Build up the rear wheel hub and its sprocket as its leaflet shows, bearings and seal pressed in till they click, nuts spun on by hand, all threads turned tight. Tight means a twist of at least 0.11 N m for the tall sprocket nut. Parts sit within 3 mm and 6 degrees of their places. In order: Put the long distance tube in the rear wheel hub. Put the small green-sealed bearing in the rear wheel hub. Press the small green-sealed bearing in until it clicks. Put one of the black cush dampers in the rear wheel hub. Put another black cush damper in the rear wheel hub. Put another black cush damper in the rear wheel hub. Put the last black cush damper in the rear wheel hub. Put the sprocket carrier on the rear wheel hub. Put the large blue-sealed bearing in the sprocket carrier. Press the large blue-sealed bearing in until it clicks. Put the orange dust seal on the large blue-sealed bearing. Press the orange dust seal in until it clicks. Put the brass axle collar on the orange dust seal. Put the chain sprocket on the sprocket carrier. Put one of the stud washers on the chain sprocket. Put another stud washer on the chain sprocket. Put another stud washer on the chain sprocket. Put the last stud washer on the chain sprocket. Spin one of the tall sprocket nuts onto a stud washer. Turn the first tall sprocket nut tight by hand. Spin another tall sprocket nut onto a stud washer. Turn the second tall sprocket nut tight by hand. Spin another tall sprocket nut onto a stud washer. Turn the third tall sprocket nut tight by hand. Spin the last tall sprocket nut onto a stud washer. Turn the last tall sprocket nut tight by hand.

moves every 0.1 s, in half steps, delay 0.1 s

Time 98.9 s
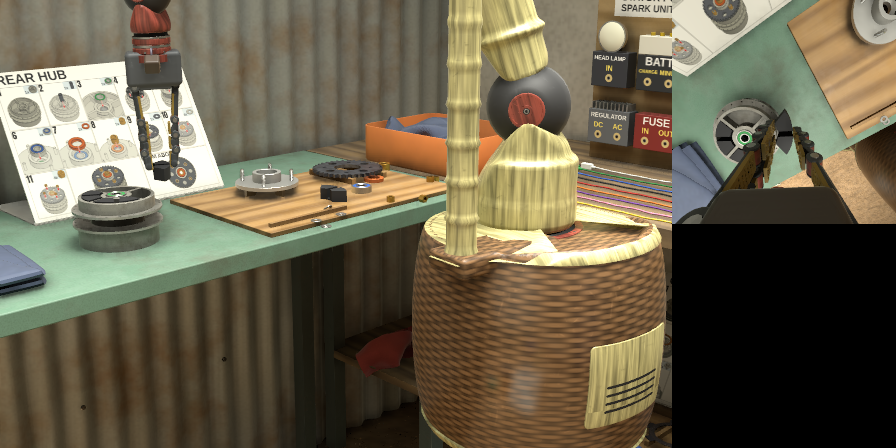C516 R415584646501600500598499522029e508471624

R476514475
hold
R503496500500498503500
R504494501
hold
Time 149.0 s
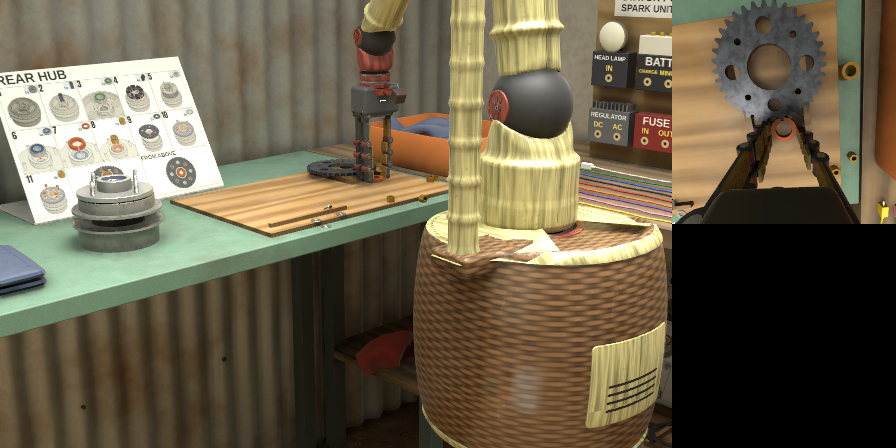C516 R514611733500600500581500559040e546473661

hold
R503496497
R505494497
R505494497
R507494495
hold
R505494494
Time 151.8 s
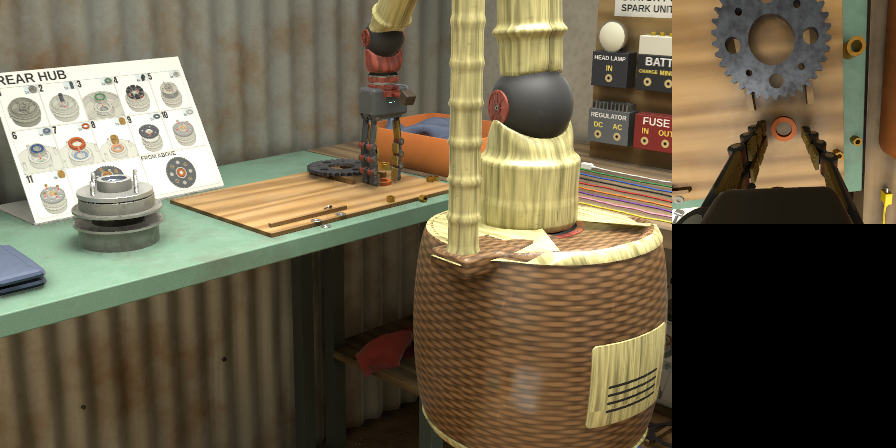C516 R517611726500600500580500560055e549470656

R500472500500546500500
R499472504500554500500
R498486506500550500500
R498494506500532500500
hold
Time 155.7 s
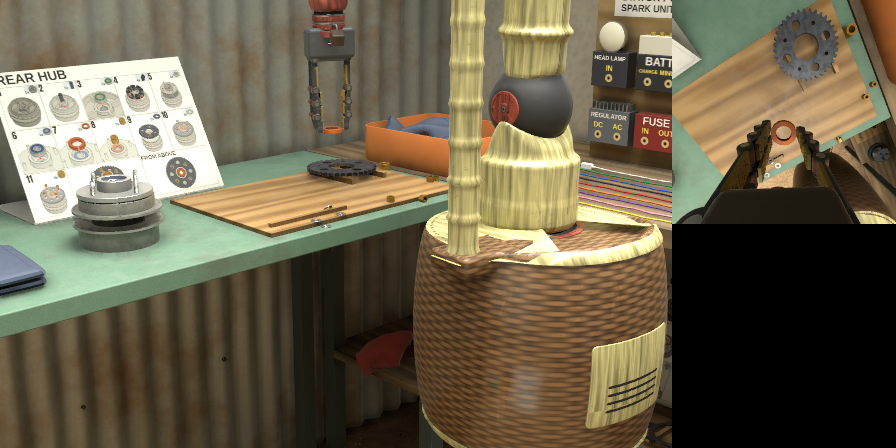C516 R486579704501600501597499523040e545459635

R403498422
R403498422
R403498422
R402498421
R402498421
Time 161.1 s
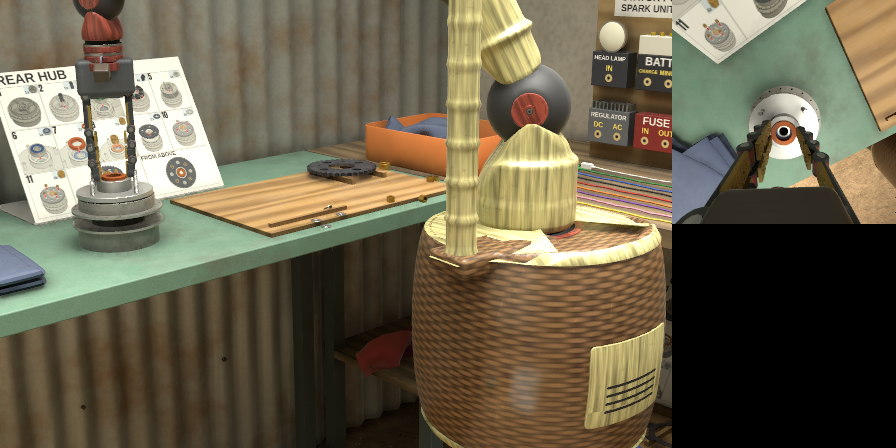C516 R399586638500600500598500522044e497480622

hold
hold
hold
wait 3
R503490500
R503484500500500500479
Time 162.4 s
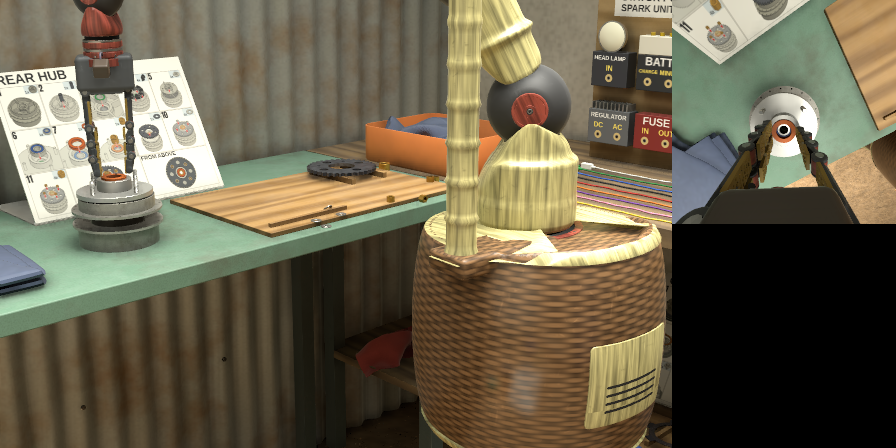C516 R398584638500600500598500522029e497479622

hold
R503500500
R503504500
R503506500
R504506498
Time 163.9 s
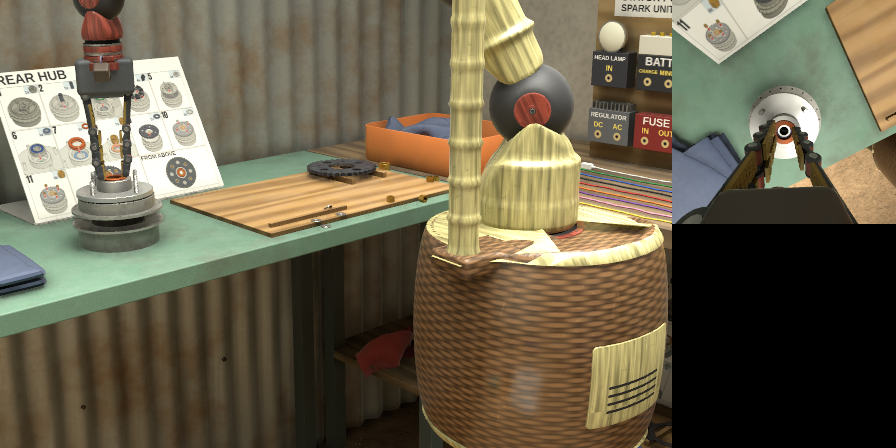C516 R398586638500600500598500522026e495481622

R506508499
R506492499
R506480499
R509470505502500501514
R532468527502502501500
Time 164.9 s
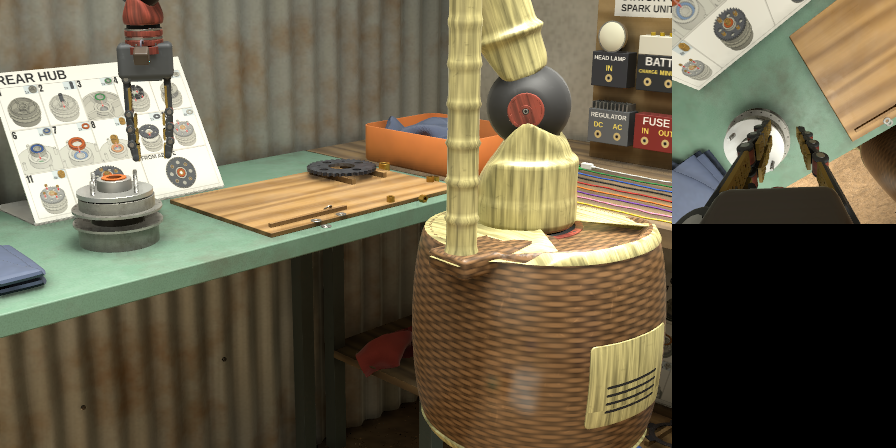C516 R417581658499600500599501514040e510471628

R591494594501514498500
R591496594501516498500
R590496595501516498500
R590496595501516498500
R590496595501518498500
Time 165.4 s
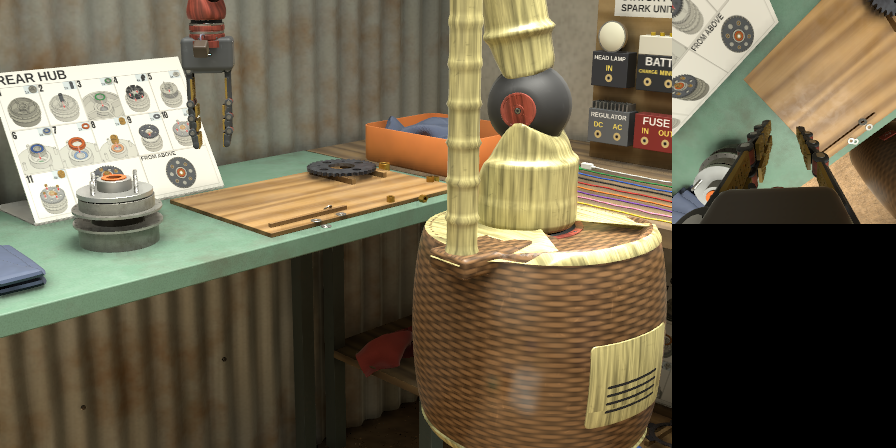C516 R440581682499600500600501500040e523466636

R590496595501518498500
R591498597501518498500
R593496595501518498500
R591496597501518498500
R590496595501518498500
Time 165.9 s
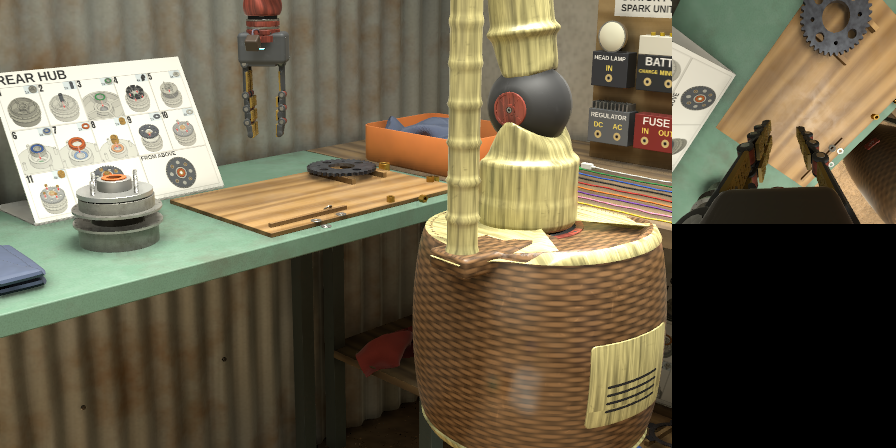C516 R464581707499600499599501484040e533465643

R590498595501518498500
R590496595501518498500
R590496598501516498500
R590496598501516498500
R591498597503518497500
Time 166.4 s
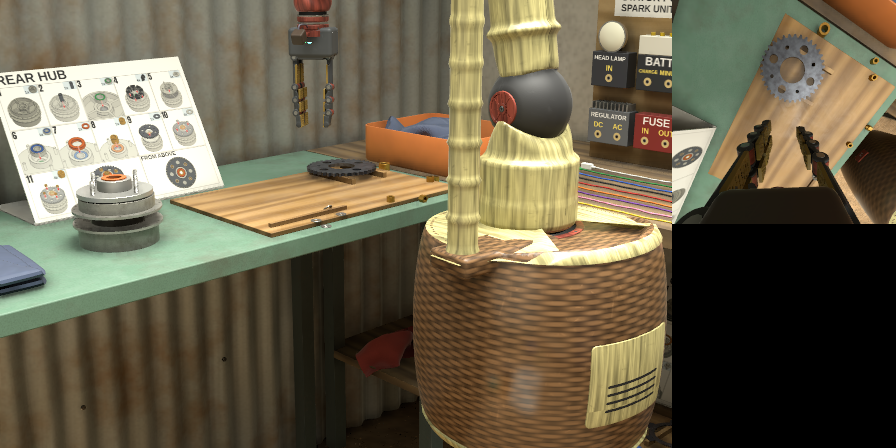C516 R487581732499600499595500469040e540466653

R591498597504518498500
R591498597503516500500
R590500595501514498500
R585520592501514498500
R576548584501514498500
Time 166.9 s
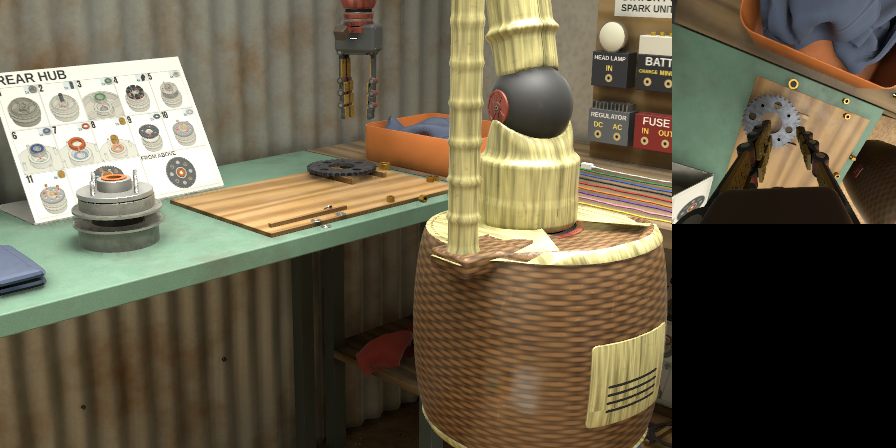C516 R510582756499600499589500455040e546471667

R560580563501514498500
R539596540501512498500
R520594519503508500500
R506574508504506498500
R500540500
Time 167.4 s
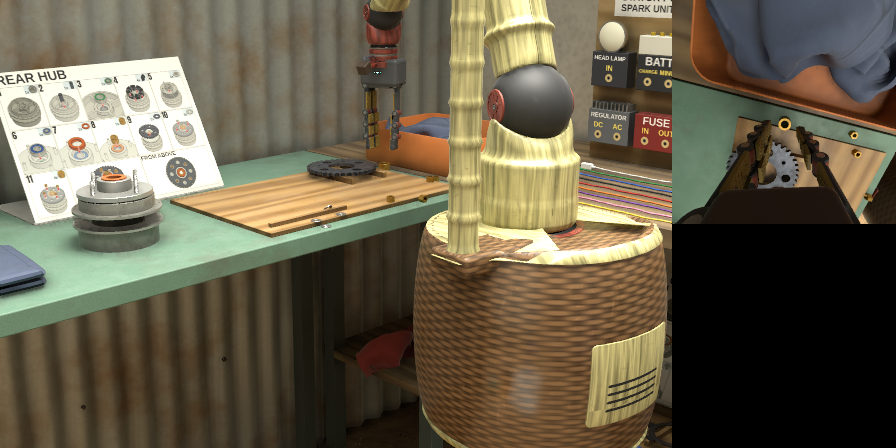C516 R520604766500600499585500447040e547482680

hold
R498498499502500501500
R500496497
hold
R500498497
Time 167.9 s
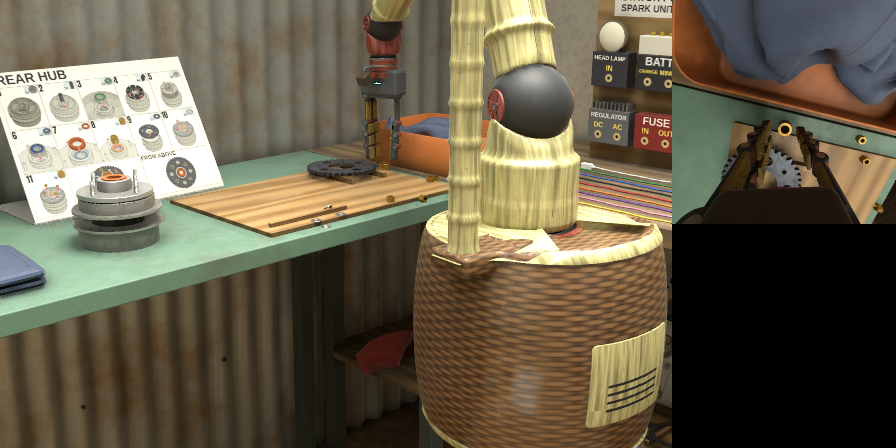C516 R520606766500600500585500447040e547483680

R501510498
R503520497
R503522497
R503514497
R503506497
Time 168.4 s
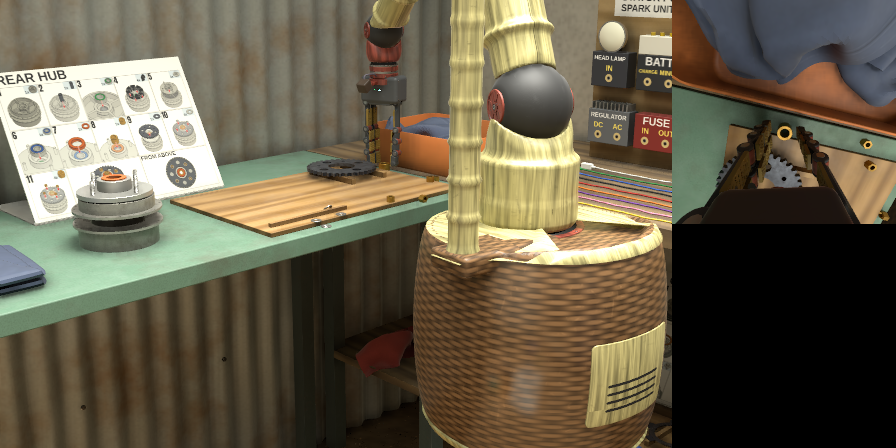C516 R520611766500600500585500447040e547485682

hold
hold
R500498497500500500478
hold
hold
hold
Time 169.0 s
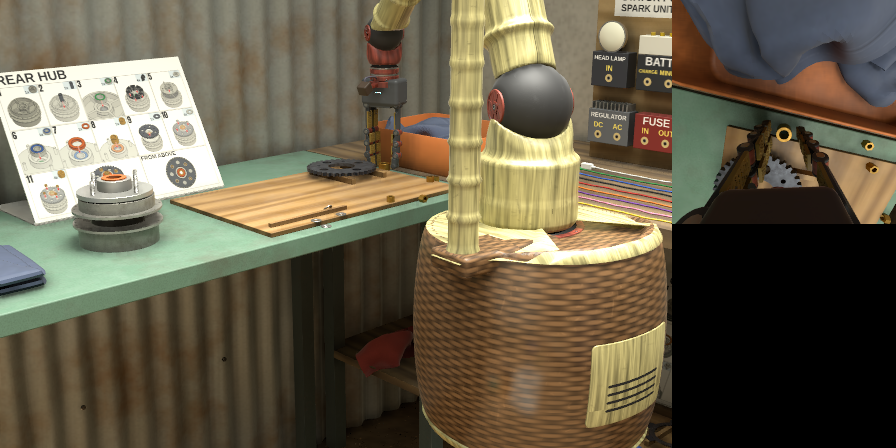C516 R520611766500600500585500447036e547485682

hold
hold
hold
hold
R500496497500500500491
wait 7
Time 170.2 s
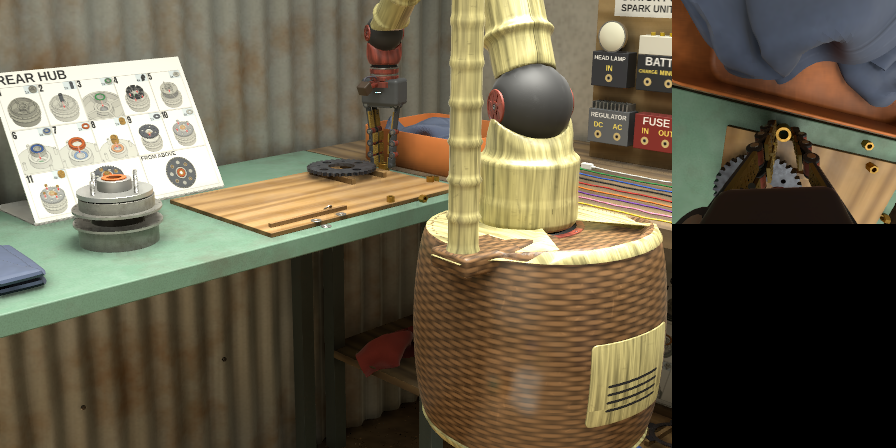C516 R520611766500600500585500447023e547485682

hold
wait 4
R497496497
hold
hold
R497462495500498500500
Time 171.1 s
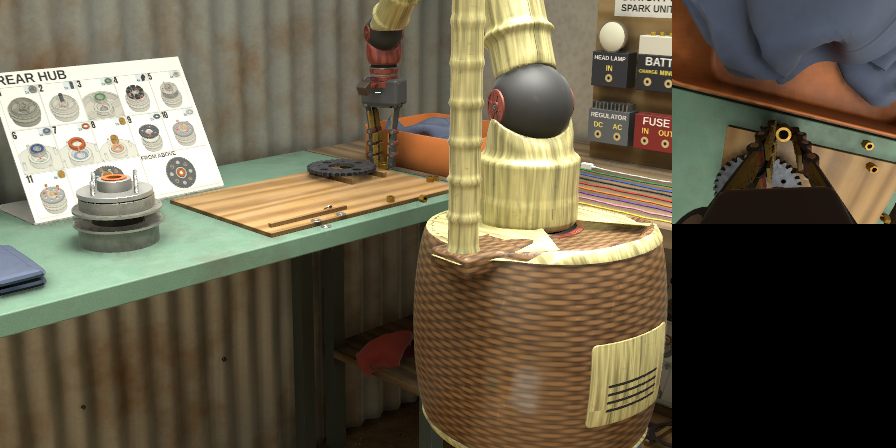C516 R520611766500600500585500447022e547485682

R494424492500494500500
R489388485502490501500
R484380479500486500500
R468382466500484500500
R451398449498482499500
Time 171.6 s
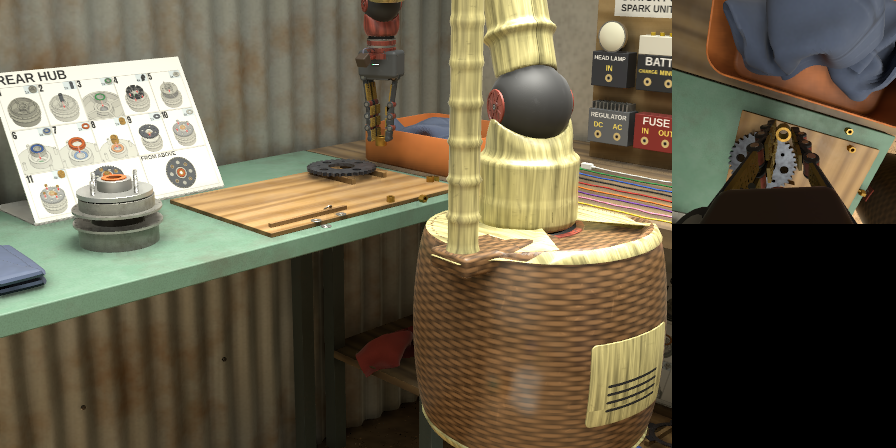C516 R517590763500600501589501454022e548474671

R432430428498482499500
R420460412498480499500
R413484404499480502500
R412492403499480502500
R414498403497478500500
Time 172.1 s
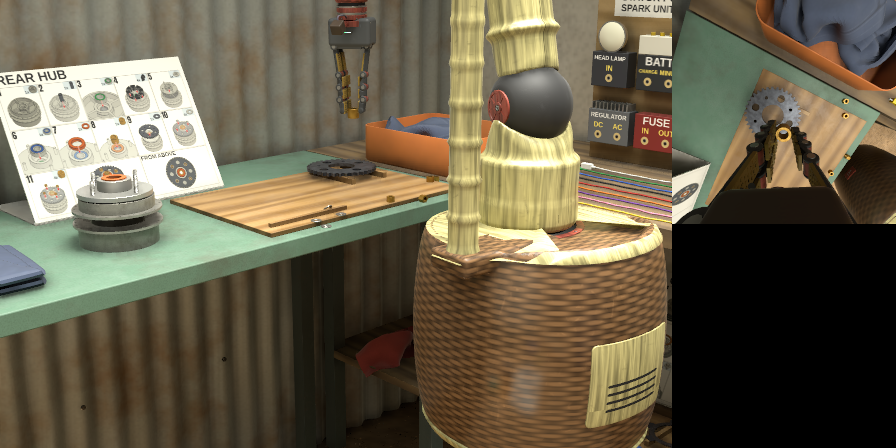C516 R498577743500600501595500469022e543466656

R413496404499478502500
R413496404499478502500
R413496404499478502500
R413498404499476502500
R415498406499476502500
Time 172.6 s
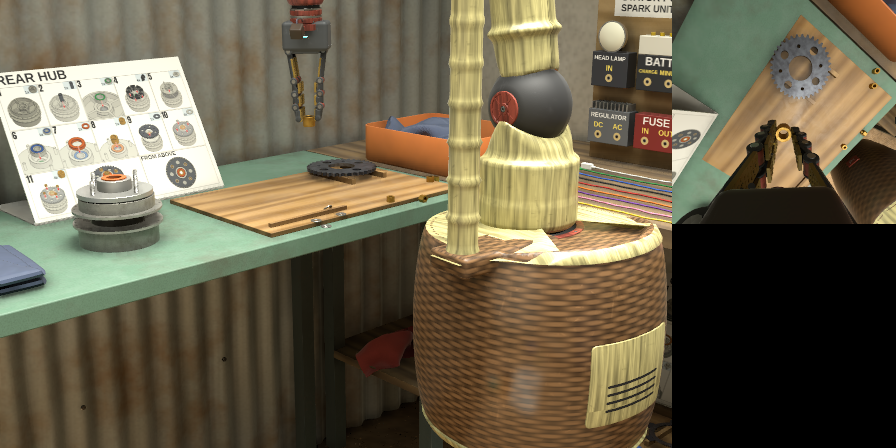C516 R475577719501600501599500488022e537464645

R415498406499478502500
R415496406499478502500
R415496406499476502500
R415496406499476502500
R415498406497478500500
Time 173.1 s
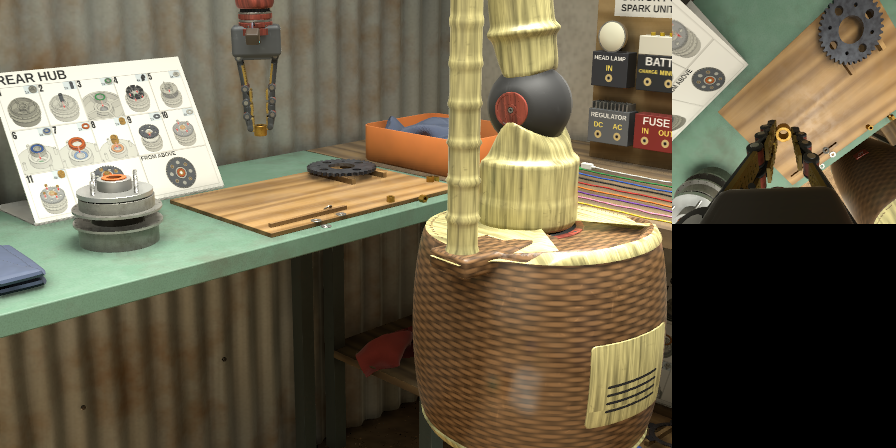C516 R452577695501600501600499509022e528464637

R415498406497478500500
R413496404499478502500
R413496404499480502500
R415496406497480503500
R415498406497480503500
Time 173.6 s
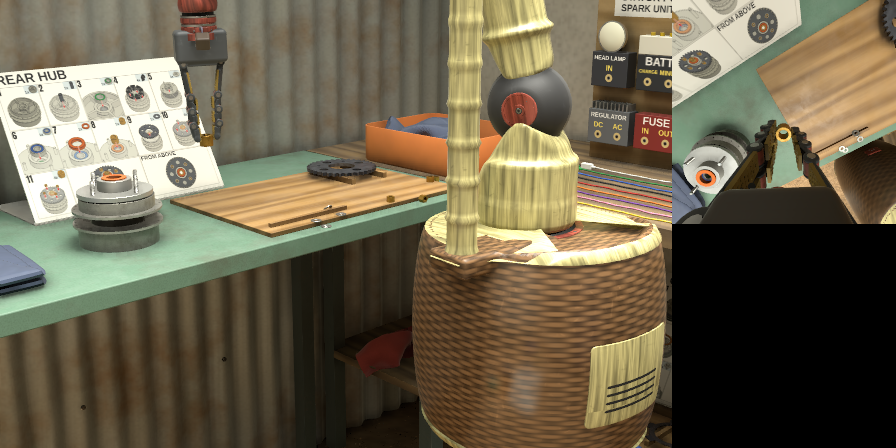C516 R429577670501600501596499528022e516468631

R415498406499482502500
R415498406499482502500
R418500408499484502500
R424504413500486503500
R438512430500488503500
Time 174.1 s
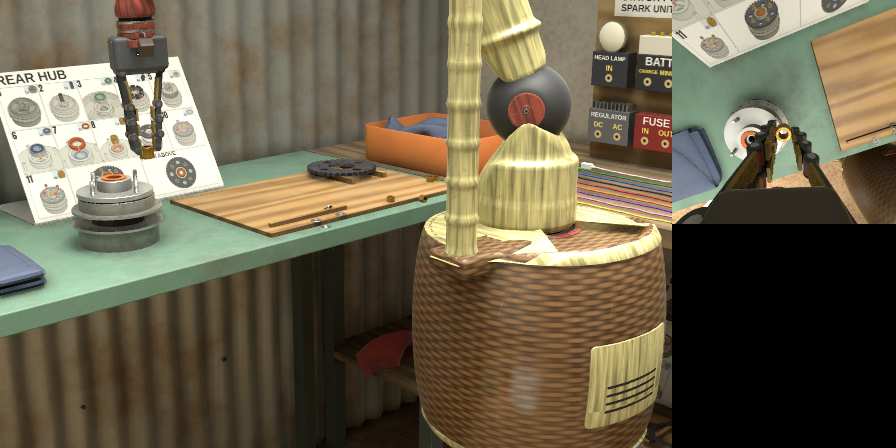C516 R406578646501600500590499543022e502475623

R456520450499492502500
R478512474
hold
hold
hold
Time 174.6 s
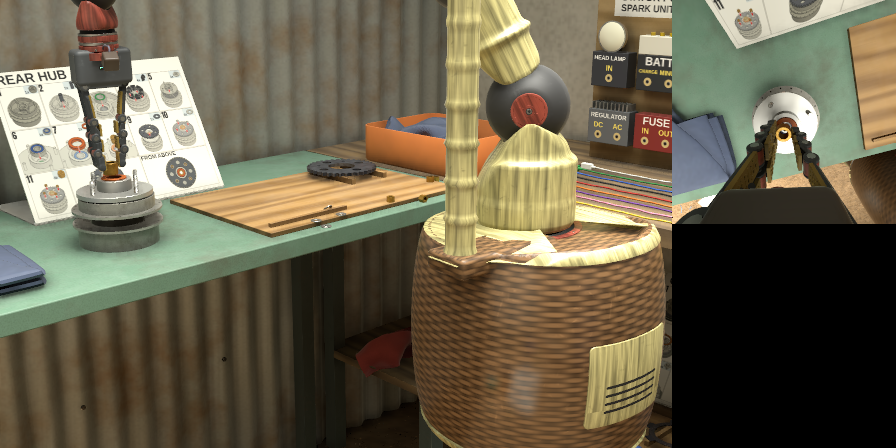C516 R398581637500600500588499547022e497479621

R503498500
hold
R503500500
R504498501
hold
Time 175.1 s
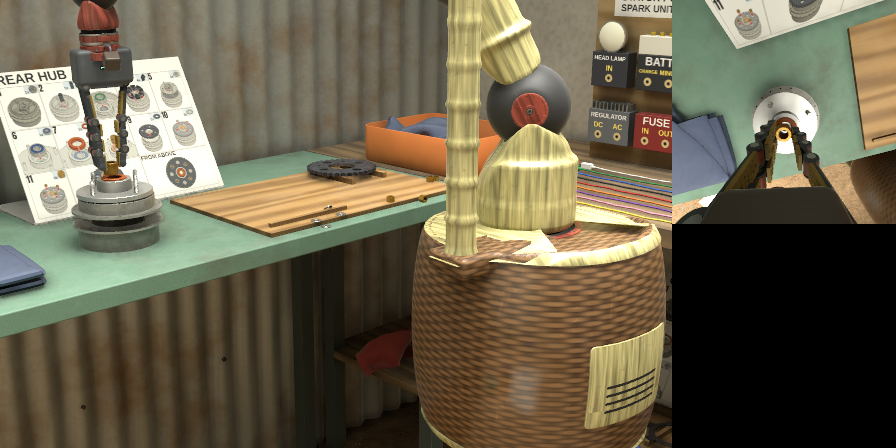C516 R398582638500600500588500547022e497479621

hold
hold
R504496501498500506500
R507496501495500509500
R509496502494500511500
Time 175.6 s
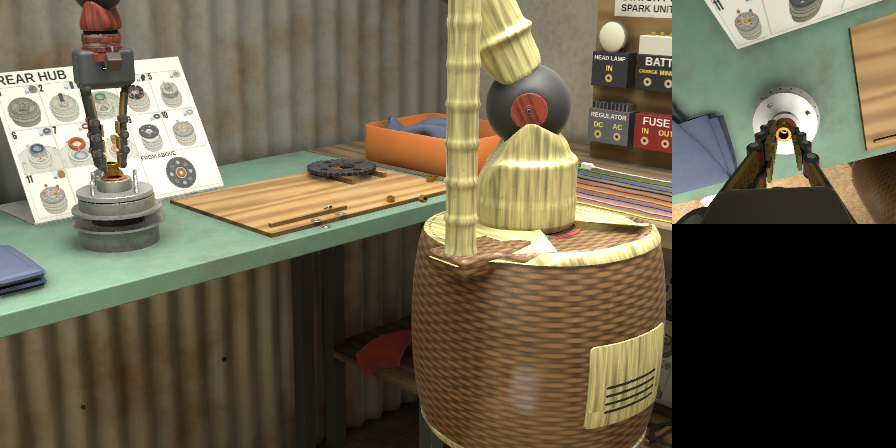C516 R398582638497600499588503547022e499478622

R507498501495500509500
R506502499498500506500
R503502500
hold
R504498501
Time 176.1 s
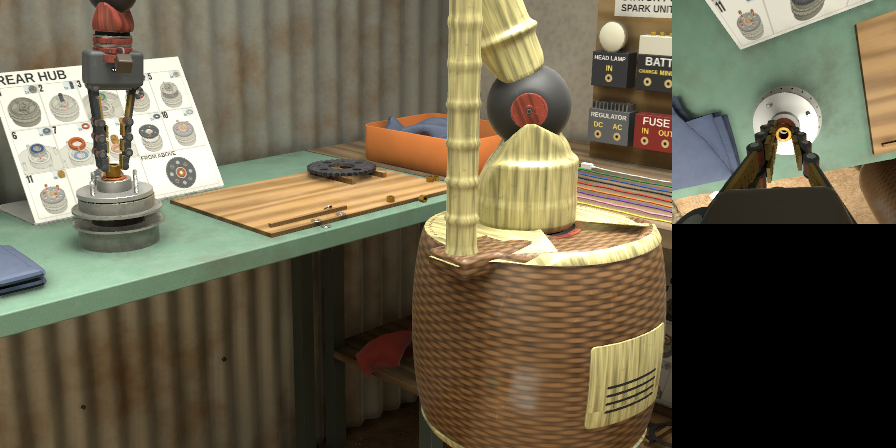C516 R399583638493600497588508547022e501476622

R507496501
R507496501
R504496501501500498500
R503498500501500496500
R501500498504500493500
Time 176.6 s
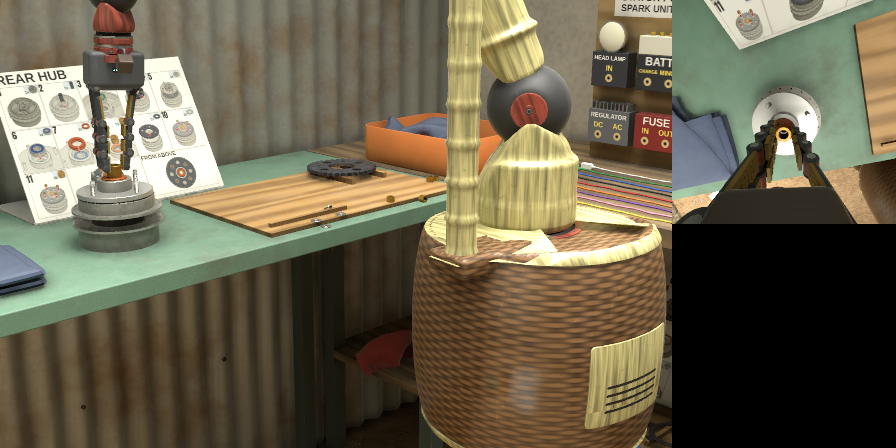C516 R399583638494600497588507547022e500477622

R501500498504500493500
R500502497505500494500
R501504498504500495500
R501506498503500497500
R501508498
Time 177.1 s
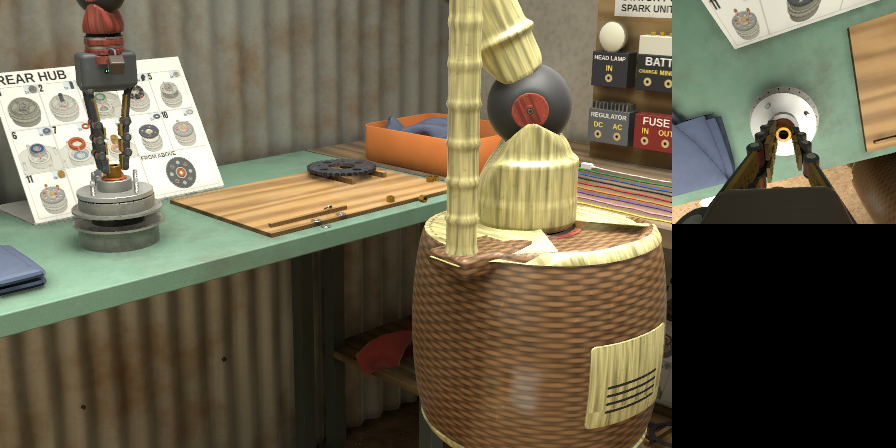C516 R399583638500600501589500547022e497479621

R503510500
R503510500
hold
hold
hold
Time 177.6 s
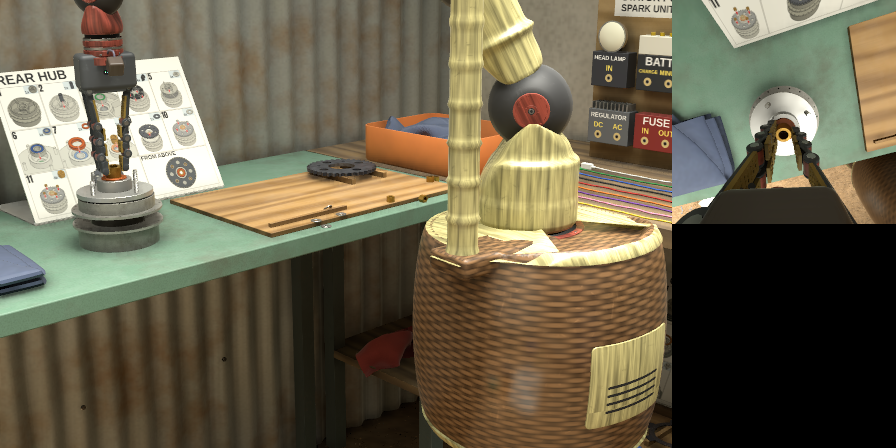C516 R399583638500600501589500547022e497479621

R502494501
R502484501
R502480501
R506484499
hold
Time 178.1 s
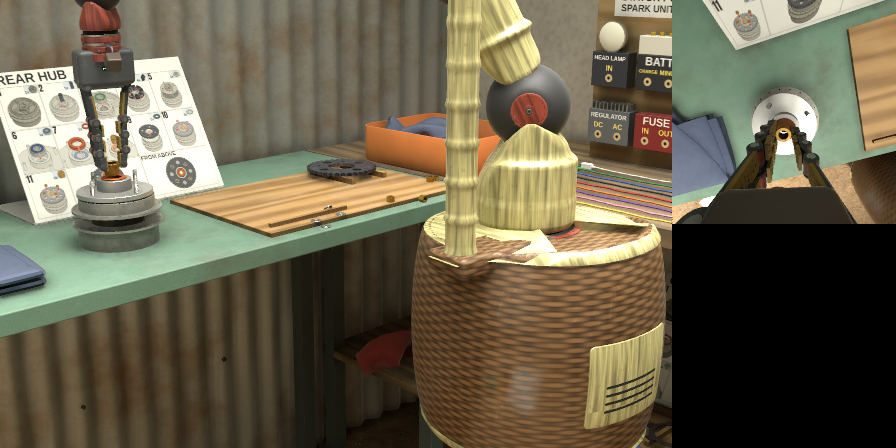C516 R398581638500600500589500547022e498478621

hold
hold
hold
R503494500
hold
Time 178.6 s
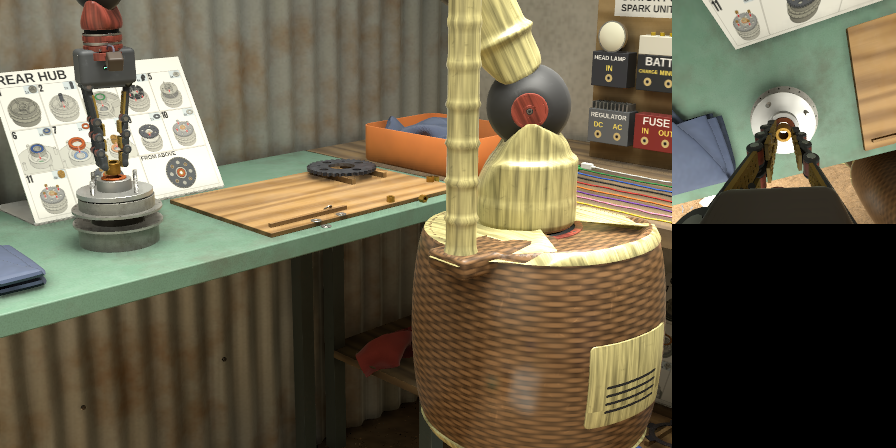C516 R399581638500600500589500547022e498478621

hold
hold
R503496500497500503500
R504496498496500507500
R506498499494500511500
R506500499494500511500
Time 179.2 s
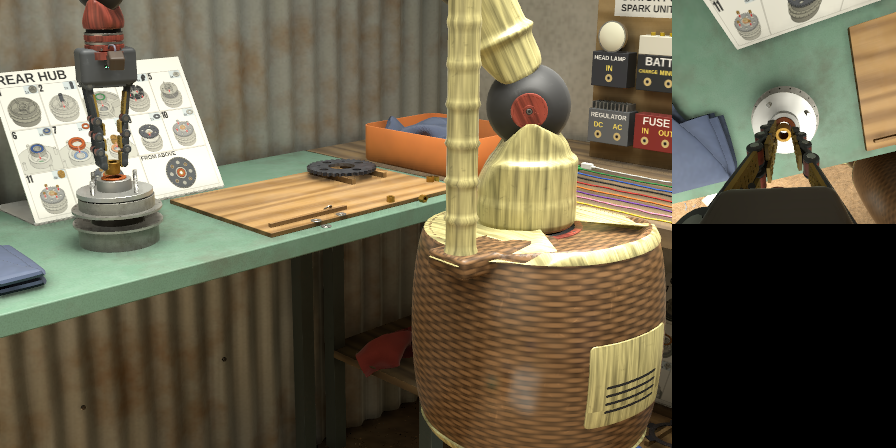C516 R399581638497600499588504546022e500477622

R506502499
R503500500
R503500500
hold
R507496501
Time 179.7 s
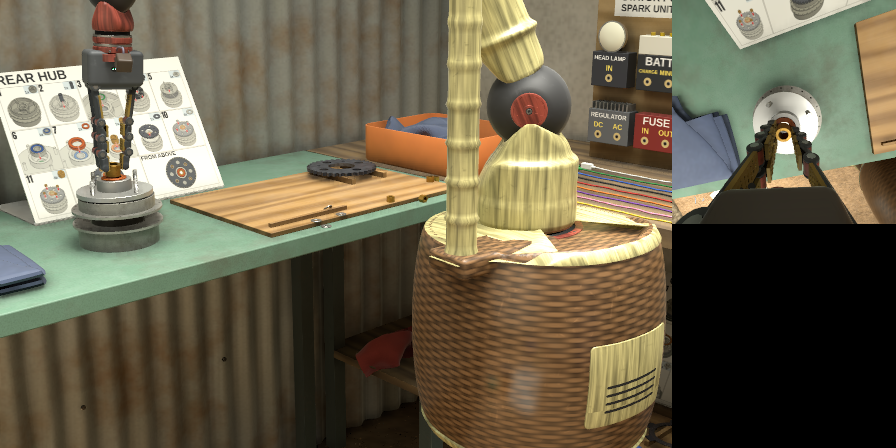C516 R399583638493600496588508546022e501476622

hold
R504496501501498498500
R503498500503500497500
R500500497504500495500
R500498497504500493500
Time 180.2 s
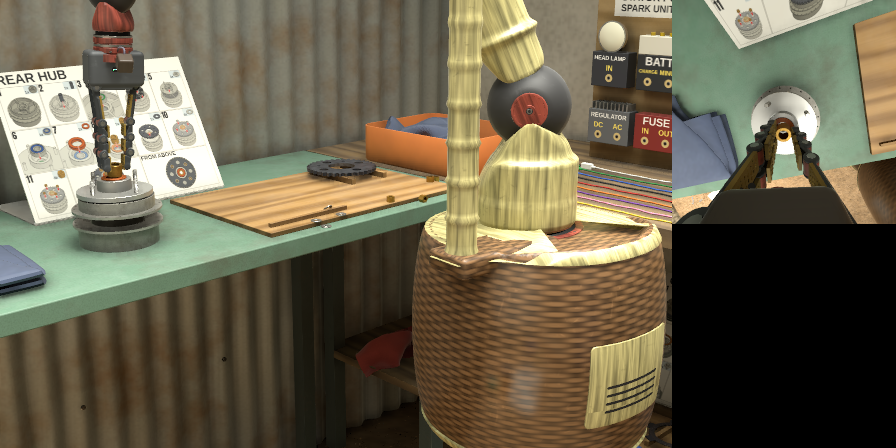C516 R399583638495600497588506546022e500477622

R500500497504500493500
R501502498504500493500
R501502498
R503504500
R504506501
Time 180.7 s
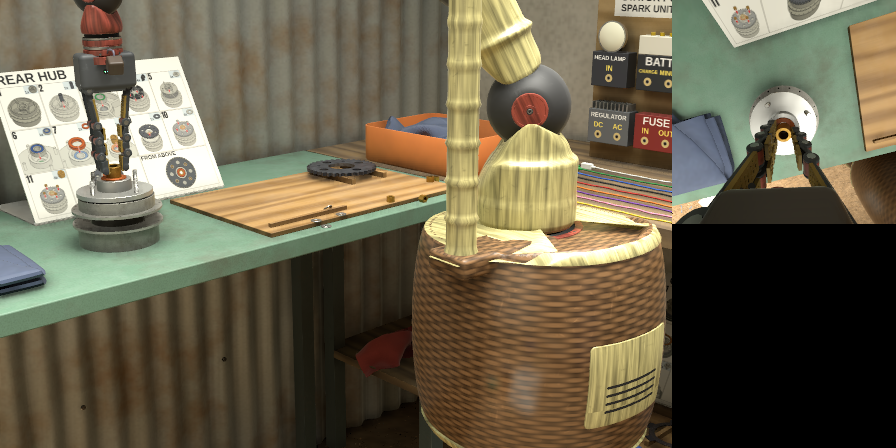C516 R399583638500600500588500547022e497479621

hold
hold
R503492500
R503480500
R503478500
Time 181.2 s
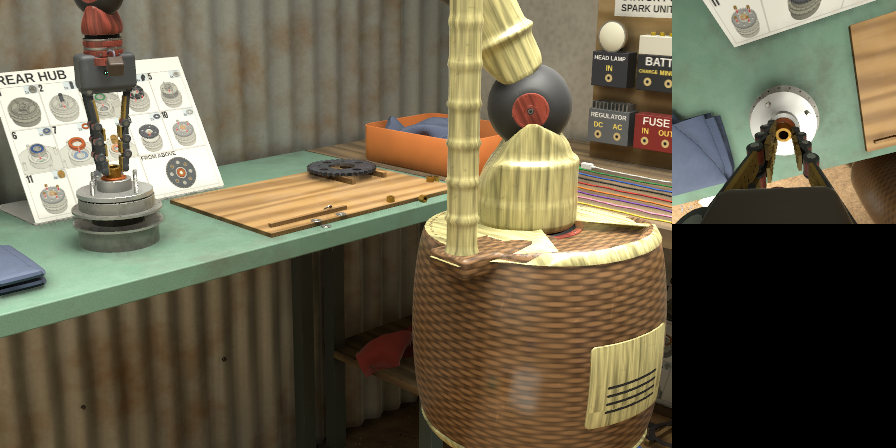C516 R399583638500600500588500547022e497479622

hold
R506494499
hold
hold
R503496500499500504500
R503498500496500507500
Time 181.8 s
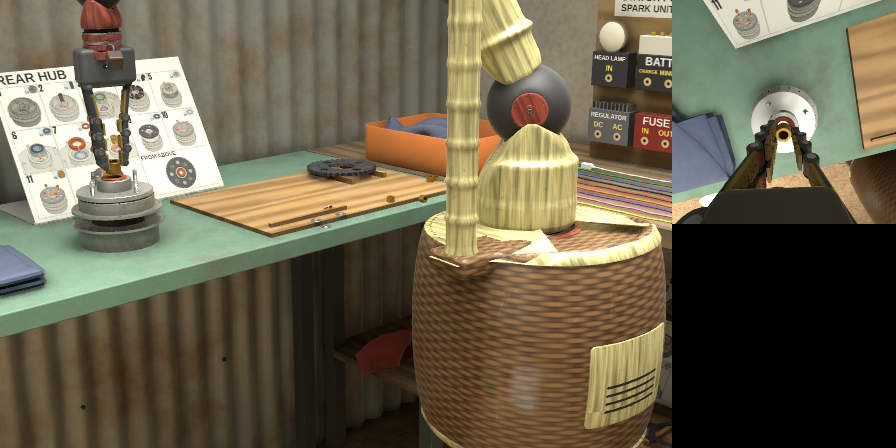C516 R399581638500600500588500547022e498478621

R504498501494500511500
R504500501494500511500
R506502499
hold
R503498500
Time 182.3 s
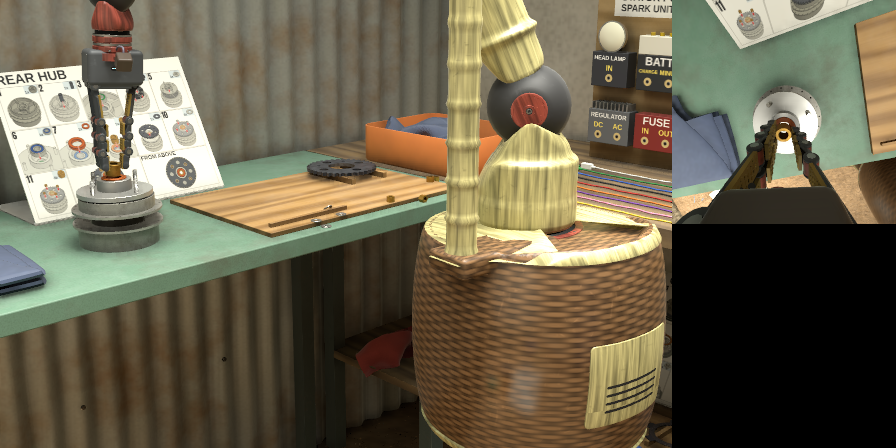C516 R399582638493600496588508547022e501476622

R504498501
R506498502
hold
R506496499501500498500
R504498498503500497500
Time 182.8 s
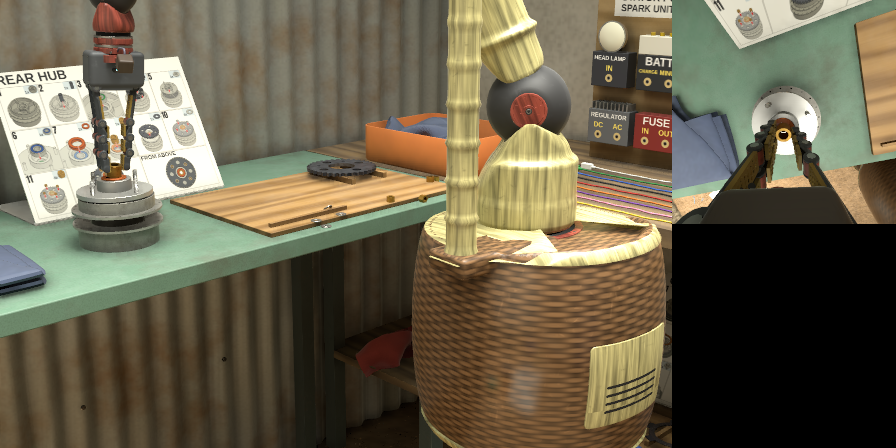C516 R399583638493600496588508547022e501476622

R501498498504500495500
R500498497504500493500
R500500497504500493500
R501502498505500494500
R503504500
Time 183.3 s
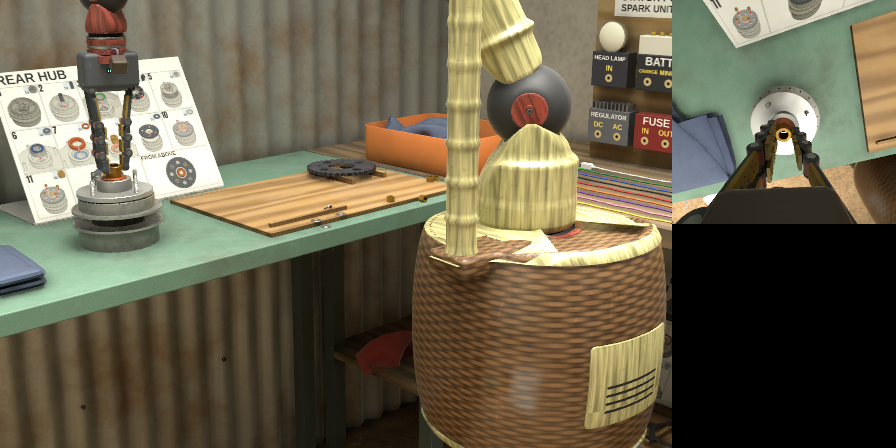C516 R399583638499600499588501547022e497479621

R503506500
hold
hold
R503506500498500499500
hold
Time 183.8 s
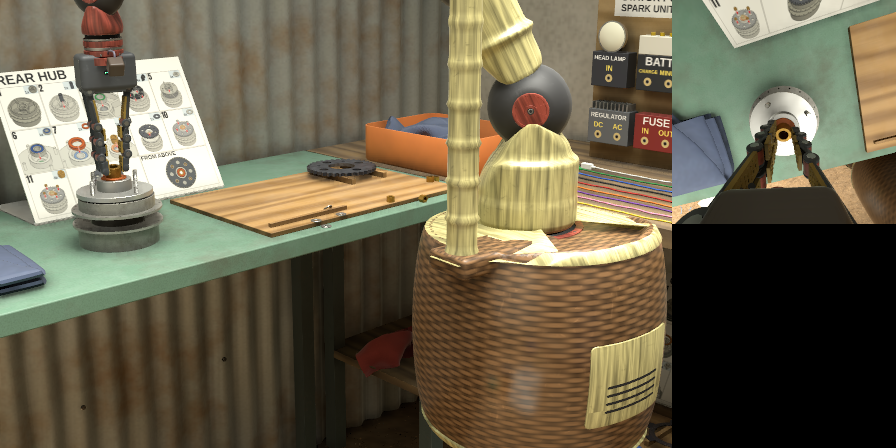C516 R399583638500600501588500547022e497479621

hold
R504492501
R504482501
R503480500
R504484498
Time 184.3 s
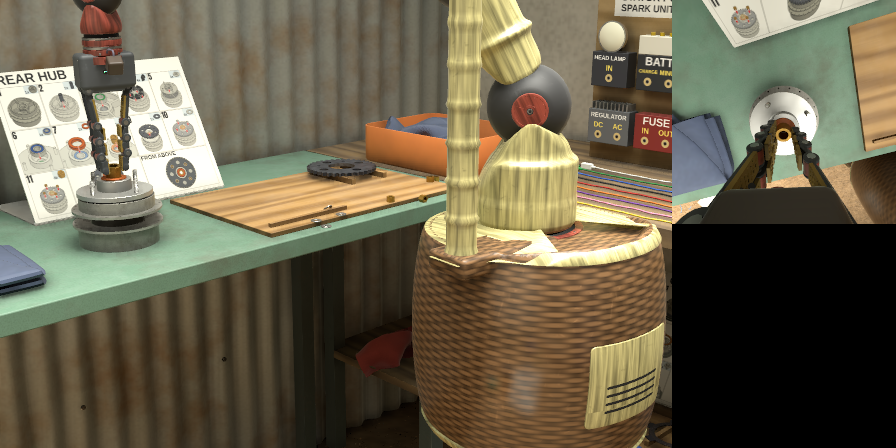C516 R399583638500600500588500547022e497479622

hold
hold
R503498500499500504500
R502498501496500507500
R504498501494500511500
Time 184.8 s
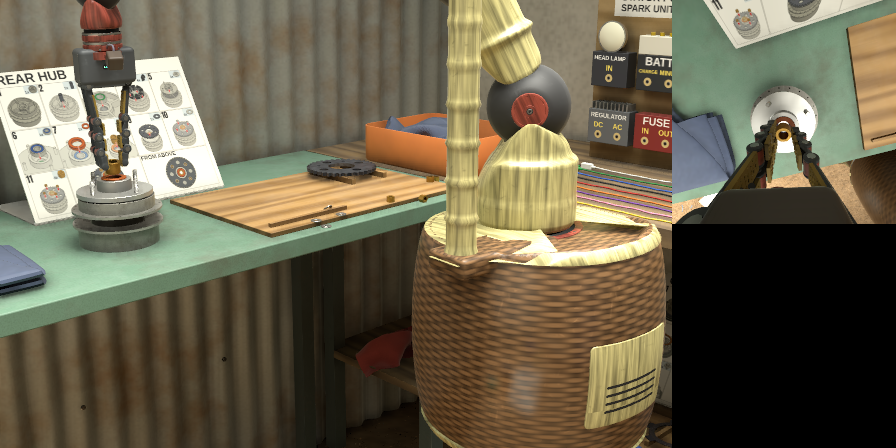C516 R399581638499600500588501547022e498478621

R506498502494500511500
R506502499
hold
R503500500
hold
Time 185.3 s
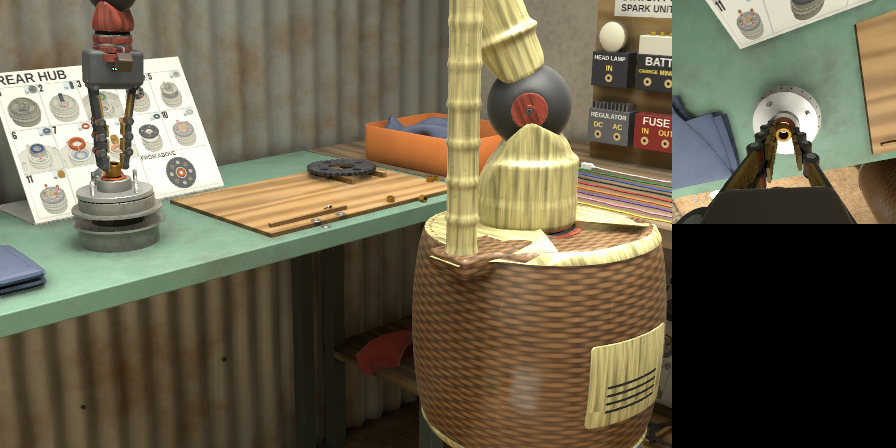C516 R399582638493600496588508547022e501477622

R507496501
R507494501
R504496501
R503498500503500497500
R501500498505500494500
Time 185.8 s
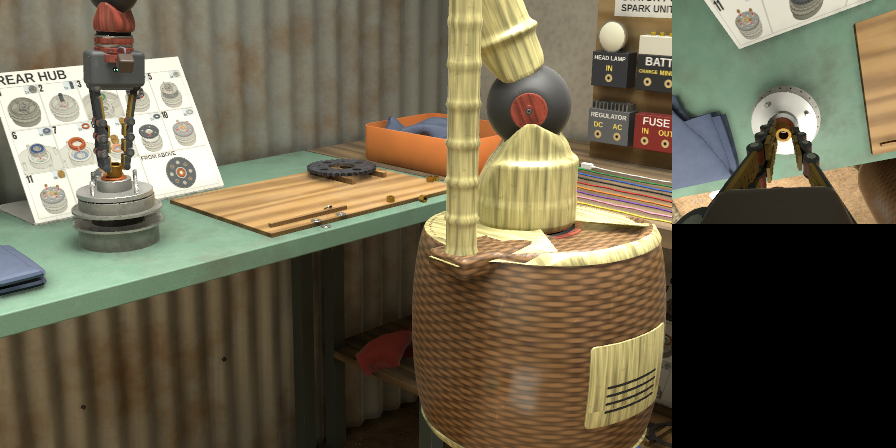C516 R399583638494600496588507547022e501477622

R500500497505500494500
R500500497504500493500
R501502498504500493500
R501504498
R503506500
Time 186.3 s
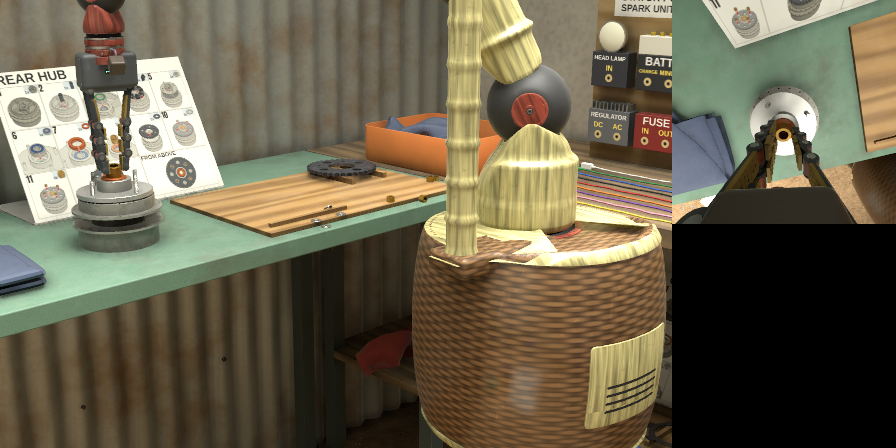C516 R399583638500600500588500547022e497479621

hold
R503506500
hold
hold
R503492500
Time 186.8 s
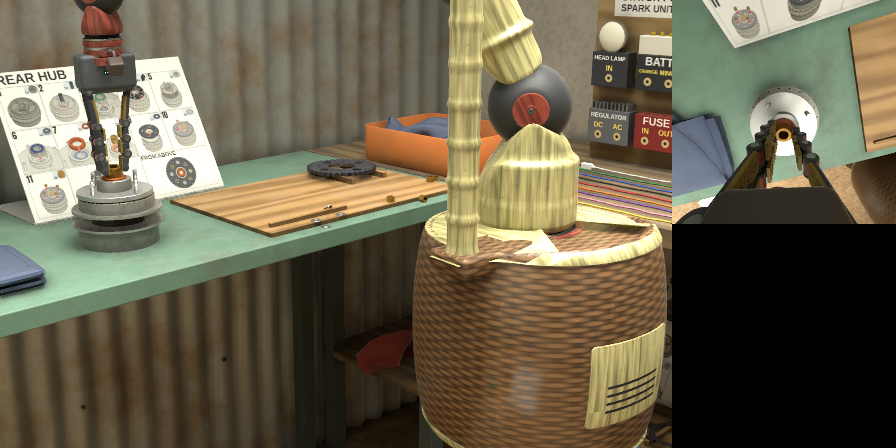C516 R399583638500600500588500547022e497479621

R503482500
R504480501
R506484499
R506492499
hold
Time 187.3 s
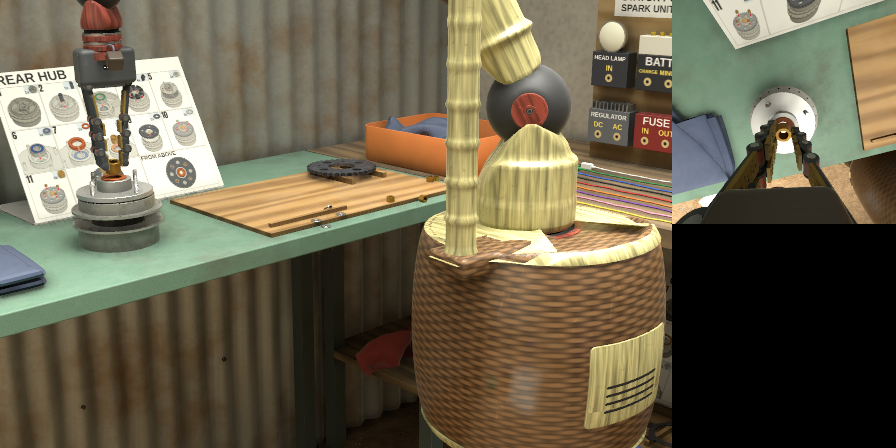C516 R399581638500600500588500547022e498478621

hold
R503498497503500503500
R504500495505500504500
R505502497507500504500
R504500498507500504500
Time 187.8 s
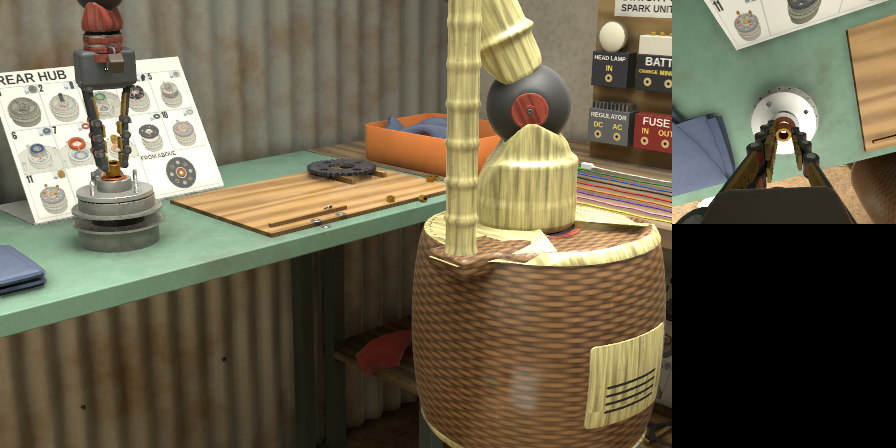C516 R399582637499600502588500547022e498478621

R504500498
R504500498
R504500498
R504498498
R505496497
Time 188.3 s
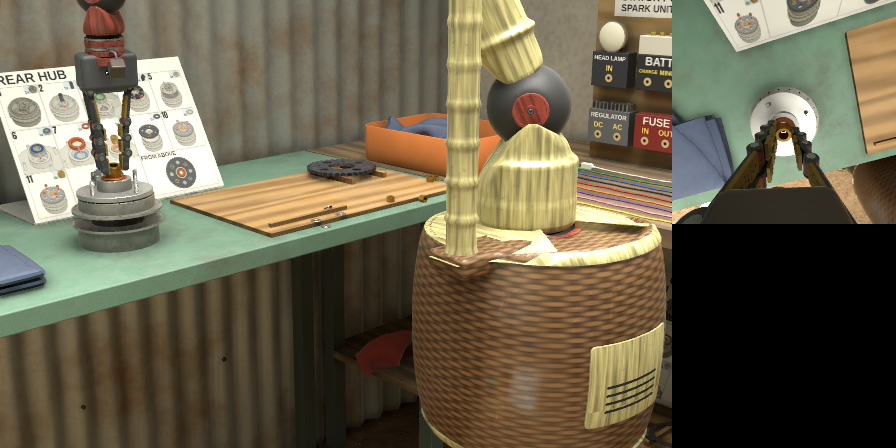C516 R399583637498600505588500547022e499477620

R505496497
R504498498496500499500
R502498501491500495500
R500500503488500493500
R500500503485500493500
